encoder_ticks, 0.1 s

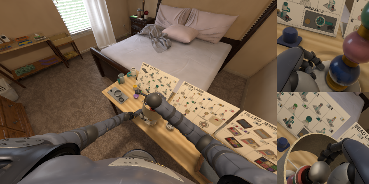R joints 30 13 -56 112 -4 -109 74, 467 -44 298, 0 1 -100, 93 -38 0, 39, tips 14 19 124, 24 73 125, 6 73 125, -10 42 56, -22 42 51. L joints 21 13 -55 46 136 -21 -54, 474 -12 39, -14 -77 -63, -98 18 0, 33, tips 18 -14 125, 17 -80 125, 6 -43 73, -9 -41 65, -22 -39 58. Torso joints 923. Base. Camera 123 13 857, 60 10 -79, 16 -99 0
2387,2194,1410,3321,1999,811,2892,39,14,19,124,24,73,125,6,73,125,-10,42,56,-22,42,51,2283,2193,1418,2570,3596,1807,1430,33,18,-14,125,17,-80,125,6,-43,73,-9,-41,65,-22,-39,58,923,0,0,2048

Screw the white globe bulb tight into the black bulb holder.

2392,2188,1406,3314,1994,802,2890,41,15,18,124,24,75,125,6,75,125,-11,43,56,-22,42,51,2284,2190,1418,2562,3595,1806,1428,38,15,-10,125,15,-84,125,6,-43,73,-9,-41,65,-21,-39,58,922,0,0,2048
